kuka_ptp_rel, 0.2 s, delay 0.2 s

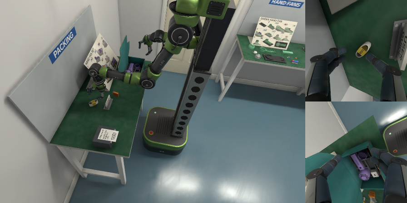R joints -5 -39 138 -32 -48 -142, 344 -263 173, 29 -12 -95, -87 37 -32, 70, tips 0 -44 146, 12 43 147, -12 43 147. L joints 3 15 82 -10 -109 -15, 601 265 89, 46 2 -89, -87 22 -44, 47, tips 0 33 145, 12 -31 146, -12 -31 146. Torso joints 722. Base. Camera 109 1027 1083, 5 -63 -78, -98 -17 8

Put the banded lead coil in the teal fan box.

R: GRIP(69.5)
L: PTP_REL {A1 0.42, A2 5.15, A3 -8.48, A4 -4.76, A5 -0.92, A6 -10.77}
L: GRIP(47.2)
